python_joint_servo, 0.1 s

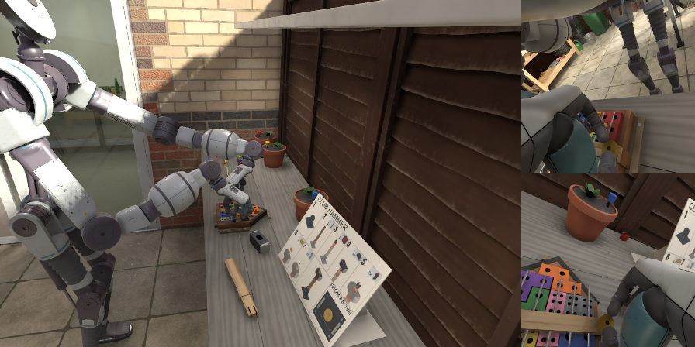R joints 31 9 -29 93 -10 -85 52, 712 -93 828, 1 1 -100, 91 -42 0, 8, tips 23 37 133, 27 75 135, 9 55 79. L joints 63 12 -50 45 76 -103 -118, 718 82 828, 0 0 -100, 80 60 0, 7, tips 25 -38 133, 27 -76 136, 9 -56 79. Torso joints 561. Base. Camera 569 -1225 1571, 19 89 -42, 98 -20 2
right.servo_j([0.535, 0.165, -0.498, 1.625, -0.177, -1.478, 0.910])
right.gripper.move(0.008)
right.move_thumb(0.023, 0.037, 0.133)
right.move_index(0.027, 0.075, 0.135)
right.move_middle(0.009, 0.055, 0.079)
left.servo_j([1.101, 0.201, -0.868, 0.783, 1.334, -1.801, -2.066])
left.gripper.move(0.007)
left.move_thumb(0.025, -0.038, 0.133)
left.move_index(0.027, -0.076, 0.136)
left.move_middle(0.009, -0.056, 0.079)
torso.move(0.561)
base.move(0.000, 0.000, 0.000)

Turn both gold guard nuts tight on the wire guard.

right.servo_j([0.534, 0.163, -0.498, 1.623, -0.178, -1.479, 0.912])
right.gripper.move(0.009)
right.move_thumb(0.023, 0.036, 0.133)
right.move_index(0.028, 0.076, 0.135)
right.move_middle(0.009, 0.055, 0.080)
left.servo_j([1.101, 0.200, -0.869, 0.779, 1.334, -1.801, -2.069])
left.gripper.move(0.009)
left.move_index(0.027, -0.077, 0.135)
left.move_middle(0.009, -0.056, 0.080)
